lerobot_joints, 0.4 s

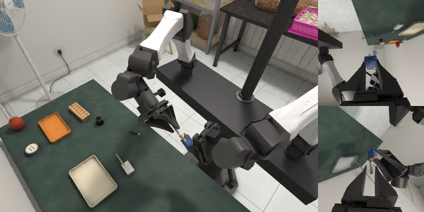R joints 24 33 70 46 35 3, 430 16 218, -5 87 -49, -58 37 72, 22. L joints 14 7 114 21 34 -45, 409 87 176, 13 -89 -44, 99 16 -2, 29. Camera 706 284 741, -42 -53 -74, -79 61 1
{"right_j1.pos": 23.7, "right_j2.pos": 32.5, "right_j3.pos": 70.4, "right_j4.pos": 45.6, "right_j5.pos": 35.3, "right_j6.pos": 2.8, "right_grip.pos": 30, "left_j1.pos": 13.7, "left_j2.pos": 7.1, "left_j3.pos": 113.5, "left_j4.pos": 21.4, "left_j5.pos": 33.6, "left_j6.pos": -45.4, "left_grip.pos": 39}

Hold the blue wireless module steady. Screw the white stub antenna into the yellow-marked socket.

{"right_j1.pos": 23.7, "right_j2.pos": 32.5, "right_j3.pos": 70.4, "right_j4.pos": 51.4, "right_j5.pos": 24.5, "right_j6.pos": -52.2, "right_grip.pos": 29, "left_j1.pos": 13.7, "left_j2.pos": 7.1, "left_j3.pos": 113.5, "left_j4.pos": 21.4, "left_j5.pos": 33.6, "left_j6.pos": -45.4, "left_grip.pos": 33}
